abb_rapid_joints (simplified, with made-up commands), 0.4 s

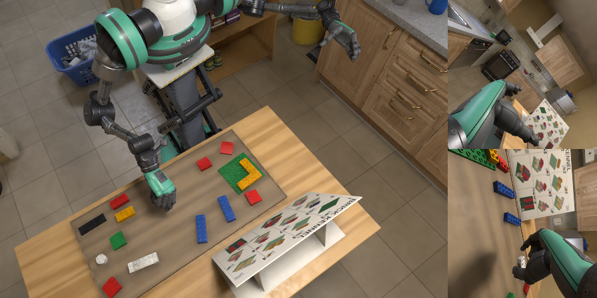R joints -8 32 14 124 17 -73 -23, 435 -416 989, 16 -52 -84, 95 30 -1, 23, tips 15 20 124, 15 73 125, 6 44 74, -10 40 66, -21 39 60. L joints -11 44 32 106 -66 46 -149, 475 377 1190, 39 -92 -2, -92 -39 2, 96, tips 15 12 123, 21 -106 124, 4 -106 125, -13 -107 122, -28 -104 102. Torso joints 363. Base. Camera 892 -485 2014, -40 31 -86, 66 75 -4
T_ROB_R: MoveAbsJ [-8.4,31.5,14.3,124.2,16.9,-72.6,-22.9], v10, fine, tool0;
T_ROB_R: g_MoveTo 23.4;
T_ROB_R: Set_thumb [15.0,20.0,124.2];
T_ROB_R: Set_index [15.2,73.4,125.3];
T_ROB_R: Set_middle [5.8,43.6,73.8];
T_ROB_R: Set_ring [-10.2,40.5,66.4];
T_ROB_R: Set_little [-21.4,39.1,59.9];
T_ROB_L: MoveAbsJ [-11.4,43.7,31.7,105.8,-66.3,45.7,-148.8], v10, fine, tool0;
T_ROB_L: g_MoveTo 96.0;
T_ROB_L: Set_thumb [15.1,12.0,123.1];
T_ROB_L: Set_index [21.1,-105.6,124.2];
T_ROB_L: Set_middle [4.0,-106.2,125.3];
T_ROB_L: Set_ring [-12.6,-106.9,121.5];
T_ROB_L: Set_little [-28.1,-104.4,102.2];
Set_torso [362.5];
Set_base [0.0,0.0,0.0];

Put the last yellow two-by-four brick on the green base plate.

T_ROB_R: MoveAbsJ [-14.7,27.2,23.7,124.9,9.2,-74.2,-15.0], v300, fine, tool0;
T_ROB_R: g_MoveTo 23.3;
T_ROB_R: Set_thumb [15.1,19.9,124.2];
T_ROB_R: Set_index [15.0,72.7,125.3];
T_ROB_R: Set_middle [5.7,43.6,74.0];
T_ROB_R: Set_ring [-10.2,39.7,65.9];
T_ROB_R: Set_little [-20.8,38.9,59.7];
Set_base [0.1,0.0,0.0];
